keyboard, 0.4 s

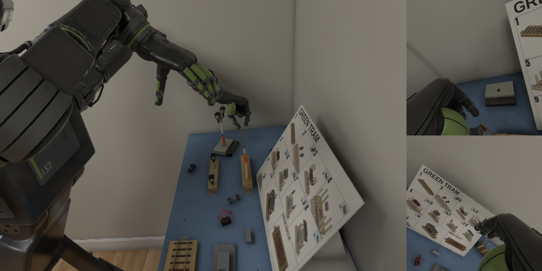R -70 212 545, 0 100 0, 99 0 -14, 96, tips 15 -12 123, 21 106 124, 4 106 125, -13 107 122, -28 104 102. L 72 462 865, 12 99 -11, -92 7 -39, 6, tips 15 -31 125, 15 -62 125, 6 -44 75, -10 -40 66, -22 -39 60. Base. Camera 635, -7 49 87, 99 14 0

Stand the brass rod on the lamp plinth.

L> d1 f49 w5
